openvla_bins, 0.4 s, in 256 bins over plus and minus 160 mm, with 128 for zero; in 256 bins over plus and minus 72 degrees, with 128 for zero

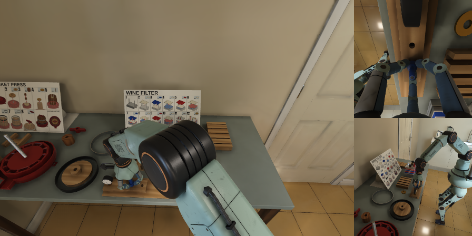R -201 283 722, 1 77 64, 53 -54 65, 16, tips 0 -17 146, 12 7 146, -15 8 146. Base. Head 1 40. Camera 1567, 0 -77 -64

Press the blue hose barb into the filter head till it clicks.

133 110 113 128 129 129 2 128 125 130 133 130 130 123 130 130 128 128 128 128 128
